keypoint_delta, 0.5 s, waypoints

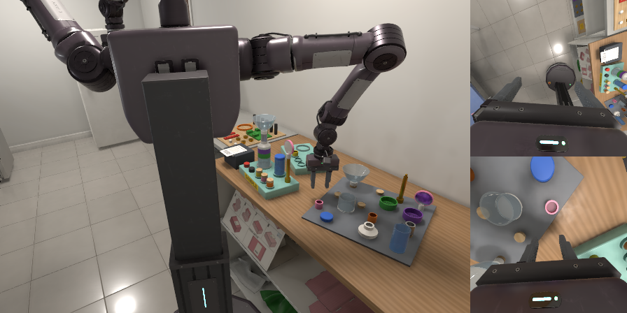R 298 592 922, 0 100 0, -100 0 5, 42. L -452 156 1166, 0 100 0, 99 0 12, 110. Base. Camera 662, -2 44 90, 100 5 0

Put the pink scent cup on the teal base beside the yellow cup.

R485511441501500498501500498 L500500501500500499500500499 B500500500
